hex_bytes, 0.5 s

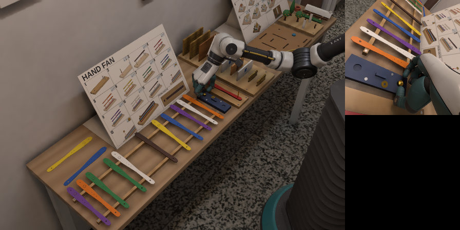R 130 1065 1160, 0 100 -1, -77 -1 -64, 11, tips 18 28 107, 18 65 108, 6 43 74, -10 40 66, -21 39 60. Base. Camera 1866, 0 72 70, 100 0 0

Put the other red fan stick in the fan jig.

8038028708427FA802E24800800800800800800800800800800800800800800800800800800
